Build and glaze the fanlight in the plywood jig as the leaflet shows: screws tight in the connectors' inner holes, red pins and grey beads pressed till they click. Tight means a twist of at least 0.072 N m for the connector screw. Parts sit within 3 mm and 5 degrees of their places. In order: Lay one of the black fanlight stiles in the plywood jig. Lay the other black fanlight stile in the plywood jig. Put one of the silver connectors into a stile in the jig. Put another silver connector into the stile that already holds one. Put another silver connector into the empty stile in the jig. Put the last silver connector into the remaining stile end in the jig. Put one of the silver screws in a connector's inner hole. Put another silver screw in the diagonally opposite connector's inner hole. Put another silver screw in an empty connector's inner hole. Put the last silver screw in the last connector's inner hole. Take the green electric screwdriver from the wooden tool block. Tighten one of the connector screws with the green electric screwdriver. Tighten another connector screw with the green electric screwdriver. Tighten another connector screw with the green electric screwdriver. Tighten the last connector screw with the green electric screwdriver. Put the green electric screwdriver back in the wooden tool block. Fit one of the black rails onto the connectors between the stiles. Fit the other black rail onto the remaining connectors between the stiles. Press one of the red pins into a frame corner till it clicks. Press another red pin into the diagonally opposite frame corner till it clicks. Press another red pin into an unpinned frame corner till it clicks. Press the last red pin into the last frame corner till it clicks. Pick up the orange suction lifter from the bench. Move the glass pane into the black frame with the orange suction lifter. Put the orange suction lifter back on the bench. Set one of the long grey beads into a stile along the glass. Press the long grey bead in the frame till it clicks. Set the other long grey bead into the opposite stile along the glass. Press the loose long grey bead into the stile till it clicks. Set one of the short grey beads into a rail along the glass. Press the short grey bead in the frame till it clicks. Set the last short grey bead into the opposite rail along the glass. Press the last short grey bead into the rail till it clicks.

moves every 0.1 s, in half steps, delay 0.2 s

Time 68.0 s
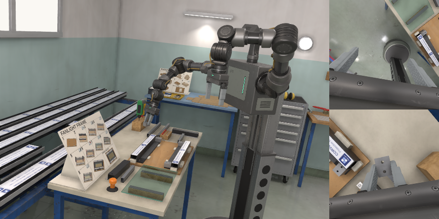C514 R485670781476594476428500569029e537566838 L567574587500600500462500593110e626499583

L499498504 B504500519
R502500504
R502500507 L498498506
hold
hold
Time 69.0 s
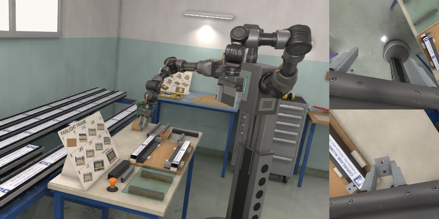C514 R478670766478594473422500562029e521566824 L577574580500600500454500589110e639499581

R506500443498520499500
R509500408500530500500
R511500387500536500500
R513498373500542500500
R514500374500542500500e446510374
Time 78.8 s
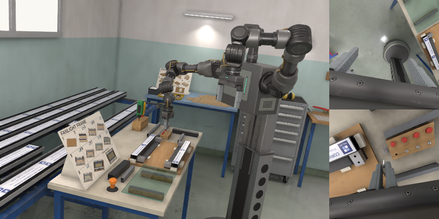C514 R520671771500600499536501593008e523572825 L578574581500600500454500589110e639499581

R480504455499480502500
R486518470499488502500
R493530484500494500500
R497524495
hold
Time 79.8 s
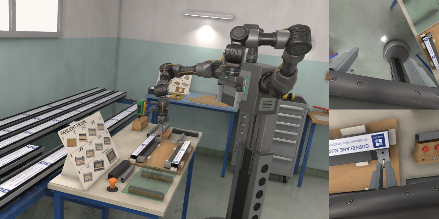C514 R513674757500600500517500599008e514576810 L577574581500600500454500589110e639499581

R500504500
R500508500
R500510500
R500512500
R500512500
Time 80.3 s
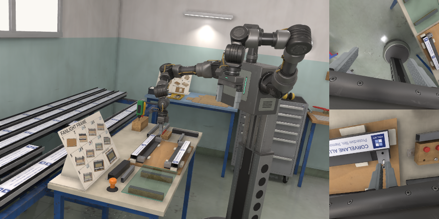C514 R513676757500600500517500599008e514577810 L577574581500600500454500589110e639499581

R500512500
R500510500
R502510501
R502512501
R500512500
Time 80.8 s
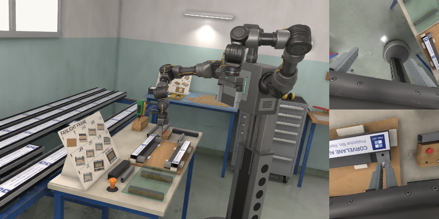C514 R513679757500600500517500599008e515578809 L577574581500600500454500589110e639499581

R500512500
R500512500
R500512500
R500510500
R500508500
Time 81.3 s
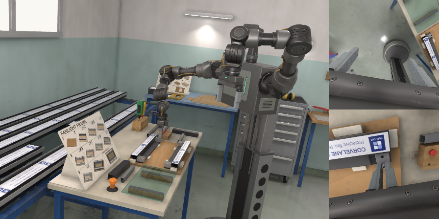C514 R513682757500600500517500599008e515580809 L577574581500600500454500589110e639499581

R500500500
hold
hold
hold
hold
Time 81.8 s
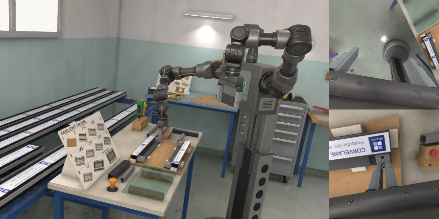C514 R513682757500600500517500599008e515581809 L577574581500600500454500589110e639499581

hold
R500500500500498500510
R500500500500498500507
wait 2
R500494500
R502478501500502503500
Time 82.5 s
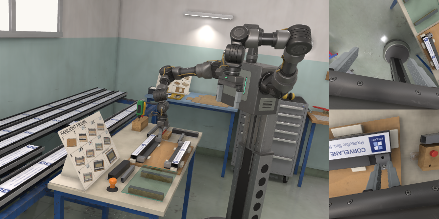C514 R513682757500600500516500599015e515581809 L577574581500600500454500589110e639499581

R503464505
R510466519502506501500
R516478537500512500504
R525492563500518500500
R534500584500524500500
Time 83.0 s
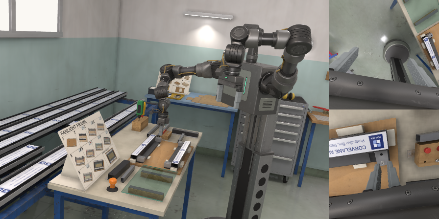C514 R514677758499600500518500598015e515578811 L577574580500600500454500589110e639499581

R540506596498528499500
R541508594498530499500
R537506586500526500500
R530506567500520500500
R520512545500514500500
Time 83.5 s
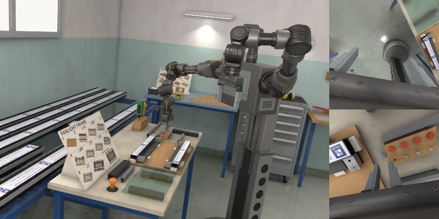C514 R522677778499600500538501592019e527574830 L577574581500600500454500589110e639499581

R509516526500508500500
R505510512
R502504504
hold
R500500500
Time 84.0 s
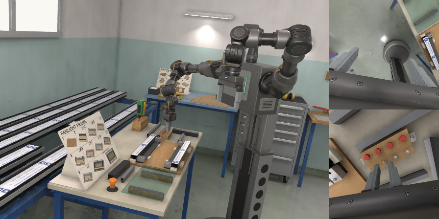C514 R526679789499600500549501587019e535572838 L577574581500600500454500589110e639499581

hold
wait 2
R500500497
hold
hold
R500502500
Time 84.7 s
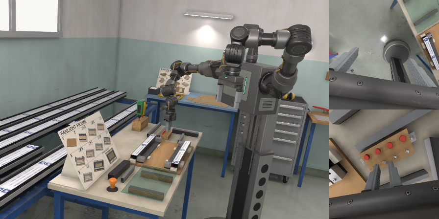C514 R526680789499600500548501587019e535573838 L577574581500600500454500589110e639499581

R500514500500502500500
R502526501
R502530501
R500526500
R500516500
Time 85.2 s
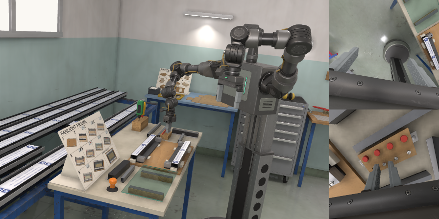C514 R526683789499600500549500587019e534574837 L577574581500600500454500589110e639499581

hold
R500500500500500500500
R500500500500500500481
hold
hold
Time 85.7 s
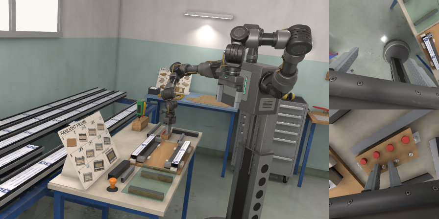C514 R526686789499600500549500587019e534576836 L577574581500600500454500589110e639499581

hold
hold
hold
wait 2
R500474500
R500450497500500497500
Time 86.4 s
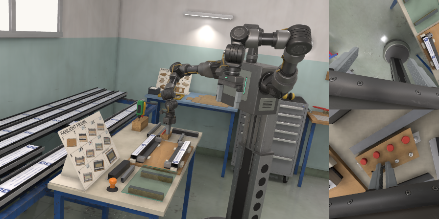C514 R526686789499600500549500587008e534576836 L577574581500600500454500589110e639499581

R499436489500496497500
R501442474501492498500
R499460442500484500500e463496464
R498480412500476500500
R495494391500470500500
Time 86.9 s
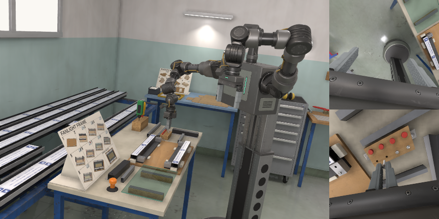C514 R526673785500600500546500589008e534571838 L577574581500600500454500589110e639499581

R495498381501468498500
R496498377500468500500
R497496375500468500500e433522374
R498496378500468500500e442512370
R498496378500466500500e450500364
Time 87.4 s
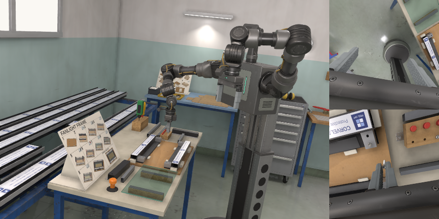C514 R525672757500600500521500598008e517577815 L577574581500600500454500589110e639499581

R498496378500466500500e458488363
R496498377500466500500e470490365
R496498377499468502500
R498496378499468502500
R498496378499466502500
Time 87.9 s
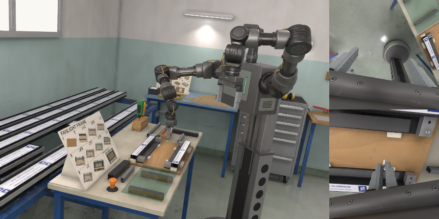C514 R525671726501600500492500600008e505577780 L577574581500600500454500589110e639499581

R498496378500466500500
R498496378500468500500
R496496377500468500500
R498498378499466502500
R496498380497466500500e536486389
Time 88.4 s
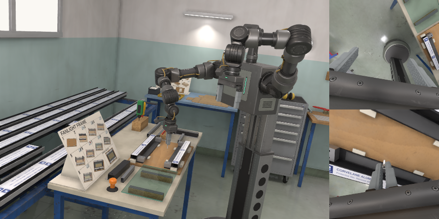C514 R524670695500600501464500593008e506577750 L577574581500600500454500589110e639499581

R497496391497470500500e538484399
R497496404499474502500e540488411
R499504426499480502500
R498510446499486502500
R498520465500490500500
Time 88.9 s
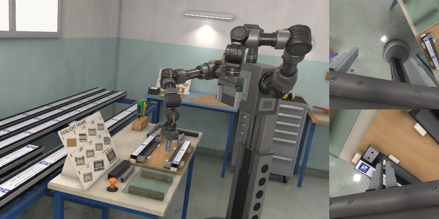C514 R524670667500600500440500580008e516575723 L577574580500600500454500589110e639499581

R500526479500494500500
R498520490
hold
R500500500
hold
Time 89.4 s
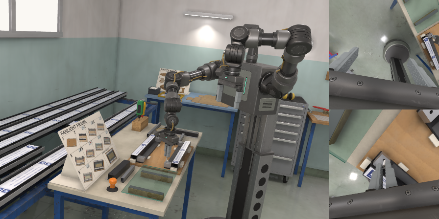C514 R523675660500600500435500576008e522577714 L577574580500600500454500589110e639499581

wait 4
R500500503
hold
hold
hold
R501500498
R501502498
R501504498
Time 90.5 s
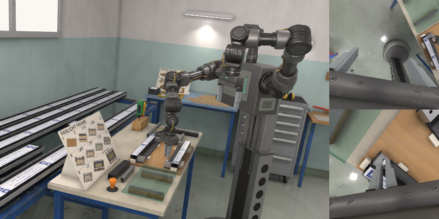C514 R523675660500600500436500576008e522578714 L577574581500600500454500589110e639499581

R500508500
R500510500
R500512500
R500512500
R502512501
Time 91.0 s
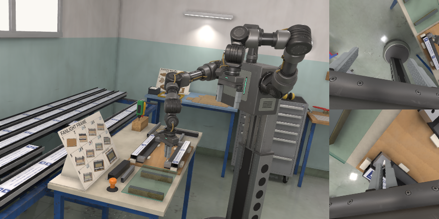C514 R523676660500600500436500576008e522578714 L577574581500600500454500589110e639499581

R502510501
R500510500
R499510502
R499512502
R500512500
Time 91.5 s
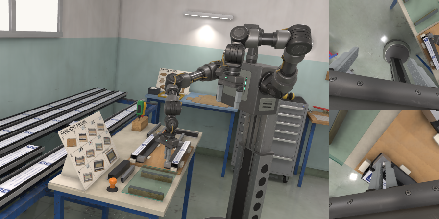C514 R524679660500600500435500576008e523580713 L577574581500600500454500589110e639499581

R500512500
R500512500
R500510500
R500508500
R500500500
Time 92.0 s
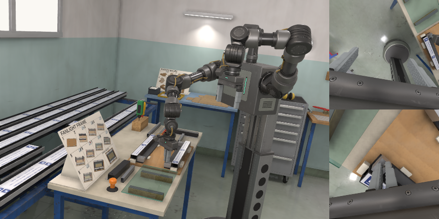C514 R523682660500600500436500576008e524583713 L577574581500600500454500589110e639499581

hold
hold
hold
hold
hold
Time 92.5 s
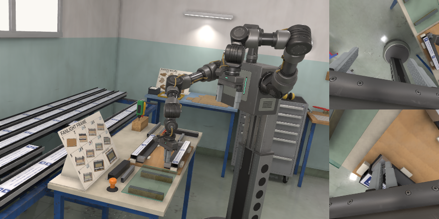C514 R524682660500600500436500576008e524583713 L577574581500600500454500589110e639499581

R500500500500498500510
R500500500500498500507
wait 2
R500492500
R500472500
R500458503499502502500
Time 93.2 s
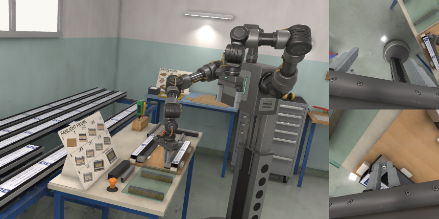C514 R523682660500600500435500576015e524583713 L577574580500600500454500589110e639499581

R501462514
R501476530500506500504
R502490554498510499500
R503500578498516499500
R503504602501520498500
